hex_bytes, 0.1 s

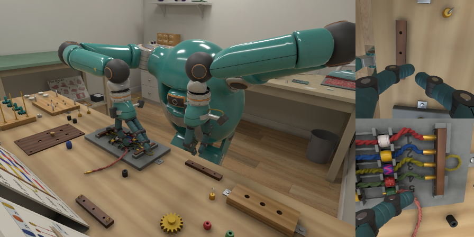R -147 386 634, 11 99 -8, 79 -13 -60, 85, tips 0 -9 143, 12 82 143, -12 104 128. L 67 341 540, 4 100 6, -61 7 -79, 48, tips 0 9 145, 12 -9 146, -12 -103 128. Base. Camera 434, 2 42 91, 100 -4 0

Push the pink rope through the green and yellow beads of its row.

7EF7FC7EE8008008005118008008008008008008008008008008008008008008009DB800800800800800800800800800800800800
